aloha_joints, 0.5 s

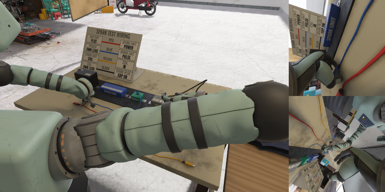R joints 69 125 -95 110 4 73 -46, 408 -425 181, 92 31 -26, -32 95 0, 36, tips 12 15 104, 18 64 105, 3 64 105. L joints 98 20 -95 78 72 -93 94, 591 -5 0, 15 47 -87, -96 30 0, 0, tips 14 -30 89, 16 -47 91, 5 -37 55. Torso joints 188. Base. Camera -166 -334 572, 82 2 -57, 3 -100 1
[1.702, 0.340, -1.651, 1.361, 1.250, -1.628, 1.636, 0.00, 0.014, -0.030, 0.089, 0.016, -0.047, 0.091, 0.005, -0.037, 0.055, 1.206, 2.184, -1.662, 1.915, 0.068, 1.270, -0.805, 0.45, 0.012, 0.015, 0.104, 0.018, 0.064, 0.105, 0.003, 0.064, 0.105, 0.188, 0.000, 0.000, 0.000]

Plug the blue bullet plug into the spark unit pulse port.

[1.776, 0.434, -1.563, 1.459, 1.344, -1.656, 1.674, 0.00, 0.016, -0.039, 0.085, 0.018, -0.036, 0.085, 0.005, -0.038, 0.052, 1.206, 2.183, -1.663, 1.914, 0.068, 1.270, -0.807, 0.45, 0.012, 0.014, 0.104, 0.018, 0.064, 0.105, 0.003, 0.064, 0.105, 0.189, 0.000, 0.000, 0.000]
